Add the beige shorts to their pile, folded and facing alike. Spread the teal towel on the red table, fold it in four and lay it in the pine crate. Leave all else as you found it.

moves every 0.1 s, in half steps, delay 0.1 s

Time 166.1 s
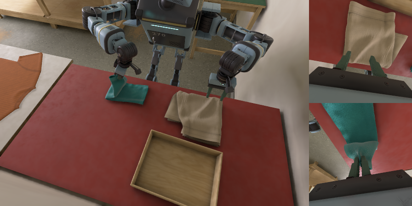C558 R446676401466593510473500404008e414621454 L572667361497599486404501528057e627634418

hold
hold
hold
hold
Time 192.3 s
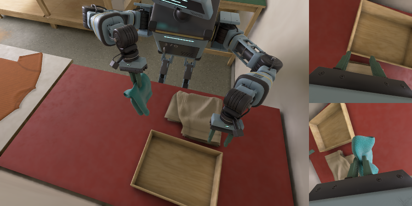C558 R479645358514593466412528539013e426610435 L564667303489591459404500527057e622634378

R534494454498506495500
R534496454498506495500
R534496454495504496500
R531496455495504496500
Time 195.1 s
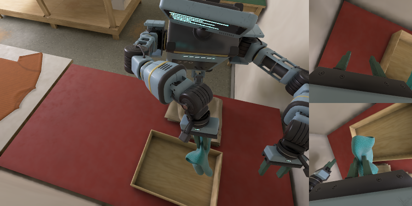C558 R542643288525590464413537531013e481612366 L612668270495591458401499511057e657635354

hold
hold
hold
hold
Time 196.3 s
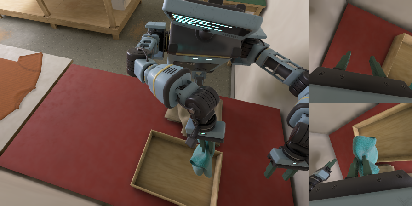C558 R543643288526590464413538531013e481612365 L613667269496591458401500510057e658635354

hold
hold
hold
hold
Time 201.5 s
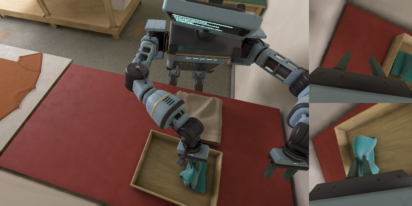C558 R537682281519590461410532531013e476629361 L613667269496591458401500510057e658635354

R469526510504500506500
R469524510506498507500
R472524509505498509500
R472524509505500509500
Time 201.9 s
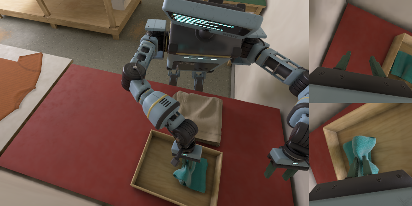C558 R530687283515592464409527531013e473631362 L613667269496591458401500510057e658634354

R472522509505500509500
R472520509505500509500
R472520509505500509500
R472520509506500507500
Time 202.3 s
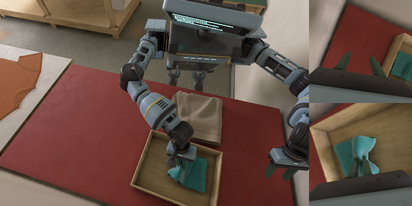C558 R524692285509594467408520532013e471632362 L613667269496591458401500510057e658634354

R472518509506500507500
R474516510504498506500
R474514510503498508500
R474514508503500508500e493496501
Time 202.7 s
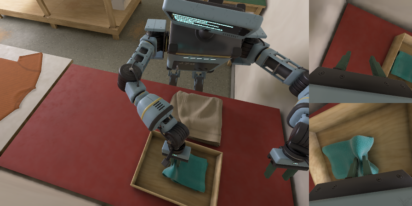C558 R518696287505595470406515532013e468633363 L613667269496591458401500510057e658634354

R477514507505500509500e497494503
R477512507505500509500
R477510507503500508500
R479510508503500508500
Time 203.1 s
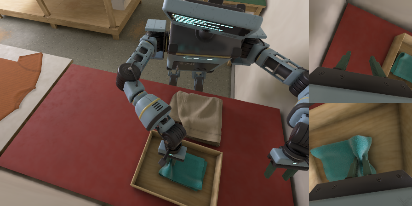C558 R513699289499596473406508533013e467632364 L613667269496591458401500510057e658634354

R481510509503500508500
R483508508503500508500
R484508506502500505500
R485508504502500505500
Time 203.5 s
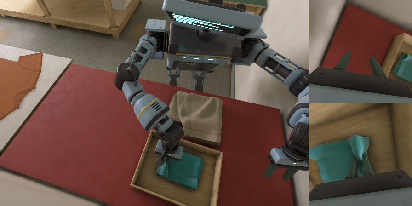C558 R509701290494597475406503533013e466632364 L613667269496591458401500510057e658634354

R485508504502500505500
R490504502
hold
hold
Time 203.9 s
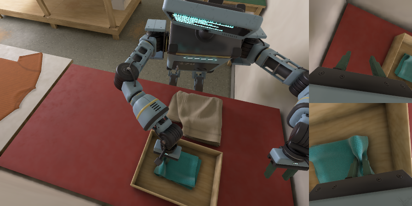C558 R507701291492597475406500533012e465633364 L613667269496591458401500510057e658634354

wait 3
R500504500
R497504501499500502510
R495502502501500503507
R495500502502500501504
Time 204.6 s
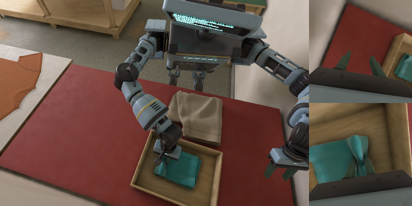C558 R506702291491597475406500533020e465633364 L613667269496591458401500510057e658634354

R495502502
R492502503500500500510
R492502503
R493502501500500500506
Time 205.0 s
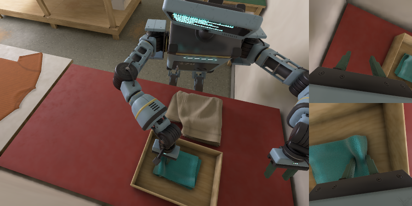C558 R505702292491597476406500533033e464633365 L613667269496591458401500510057e658634354

R493502501
R492502503500500500507
R492502503
R493504501500500500507
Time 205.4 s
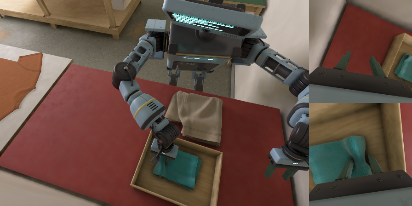C558 R504702292491597476406500533046e462633365 L613667269496591458401500510057e658634354

R492502503
R492502503500500500507
R492502503
R495504502
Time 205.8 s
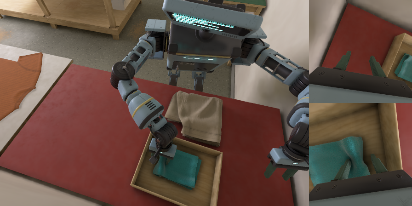C558 R502702293492597475406500533060e461633366 L613667270496591458401500510057e658634354

hold
R496502500
hold
hold
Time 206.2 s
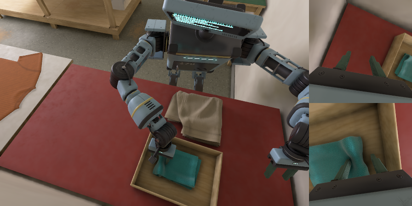C558 R501702293492597475406500533060e460633366 L613667270496591458401500510057e658634354

hold
R500490500
R500478500
R500468500
R500464500
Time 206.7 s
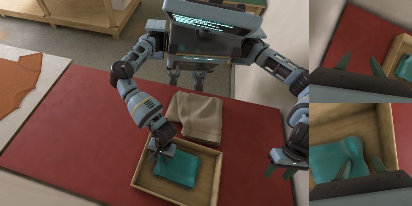C558 R501699293491597476406500533060e460631367 L613667269496591458401500510057e658635354

R501458503
R501458503
R501456503
R501456503500500500503e502474505
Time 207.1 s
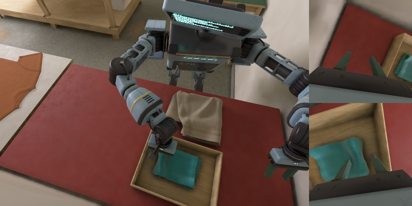C558 R501689294491597475406500533060e460627368 L613667269496591458401500510057e658634354

R500458504
R499458506499500497500
R493458515
R487456523499500497500
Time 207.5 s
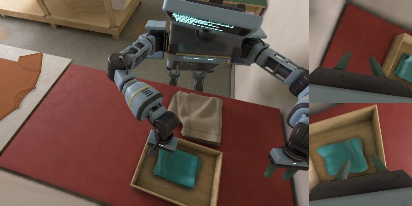C558 R501680295492597475406501533063e458623370 L613667269496591458401500510057e658634354

R480458530499500497500
R474458539500500496504
R469458545500500496500e452478542
R464460550498500495500e451478546
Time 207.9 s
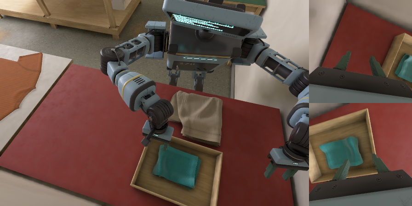C558 R496671303495597474406504533067e449618377 L613667269496591458401500510057e658635354

R461464553
R460468554499500497503
R461476553500500496500
R464480552500500496500
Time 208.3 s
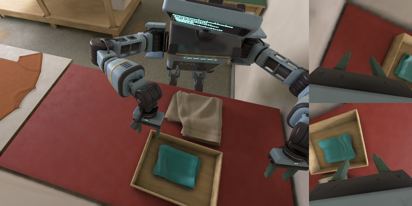C558 R487664315498596473406508533070e438617388 L613667269495591458401500510057e658635354

R464486550
R468488547503498499504
R469490545504496500500
R469492545504496500500e468520536
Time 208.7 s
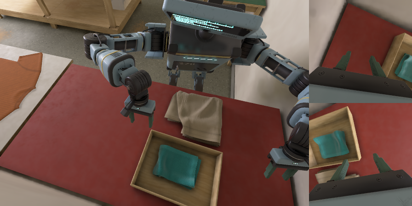C558 R480661325500597474405508531074e430618397 L613667269496591458401500510057e658635354

R468492547
R469494545503498499503
R469494543503496499500
R471496540e476526533
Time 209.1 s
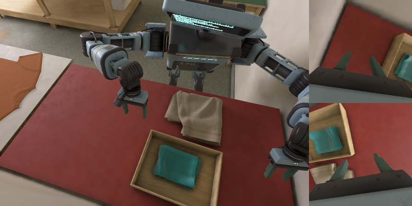C558 R473660335501597475405508529077e424622406 L613667269495591458401500510057e658634354

R474496539503498499500
R475498537
R475496535503498499500
R478498534503498499503
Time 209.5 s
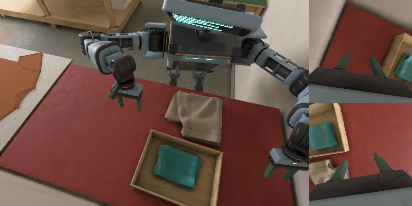C558 R468659343502597477404509528077e419626413 L613667269496591458401500510057e658635354

R481500529
R483500523502498501500
R490500513
hold
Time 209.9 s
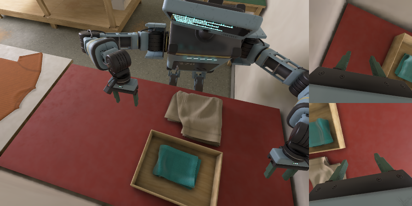C558 R464659348502597478404508527080e417628418 L613667269496591458401500510057e658635354

hold
R498496504500500500504 L499490502500500500508
R493490510500500500511 L497480503500500500520
R491484516 L494470504
R488482517500500500508 L494466504500500500514
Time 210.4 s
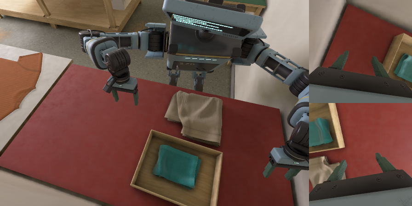C558 R463657349502597478404508527091e417629419 L612665270496591458401500510077e657633354

R488480517 L494462504
R488480517500500500507 L494462504500500500512
R487482518 L494460504
R490482517500500500504 L496464505500500500508
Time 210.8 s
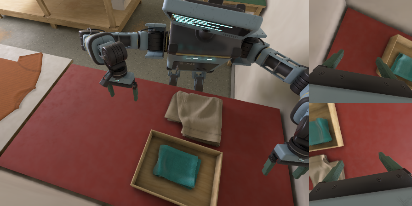C558 R461653353502597478404508527106e416629422 L611656271495591458401500510102e655629353

R491484516 L497470503
R493488510 L497476503
R495494506 L497486501
hold
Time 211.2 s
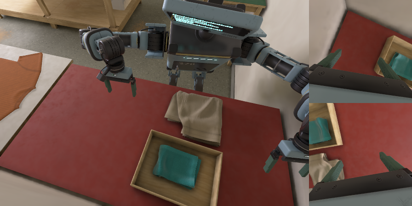C558 R459650356502597477404508527110e416629424 L610650272495591458401500510110e654627353

R500500500
hold
hold
hold
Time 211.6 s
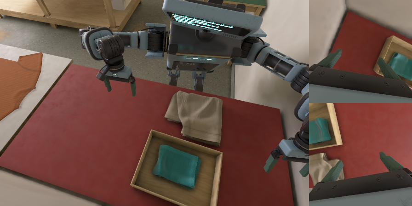C558 R459650356502597478404508527110e416629424 L610650271495591458401500510110e654627353

hold
hold
hold
hold
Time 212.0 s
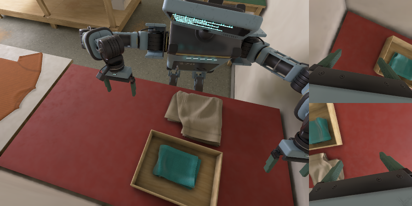C558 R459650356502597478404508527110e416629424 L610650271495591458401500510110e654627353

done
